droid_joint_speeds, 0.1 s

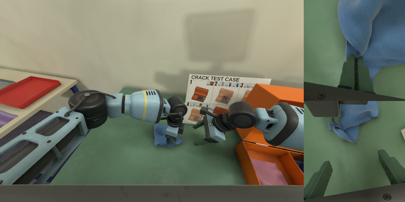R joints 92 68 -90 127 85 -57 -20, 386 -214 92, 11 43 -90, 97 -24 1, 79. L joints 98 -5 -100 76 -84 79 -33, 383 -104 41, -22 -3 -98, 90 -39 -19, 3. Torso joints 476. Base. Head 0 44. Camera 147 0 551, 72 0 -70, 0 -100 0

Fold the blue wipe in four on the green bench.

[0.01, 0.00, 0.01, 0.02, -0.02, -0.04, 0.05, 0.28, 0.02, -0.21, -0.13, -0.19, -0.02, 0.17, 0.08, 0.99, 0.000, 0.000, 0.000, 0.00, 0.00, 0.00]
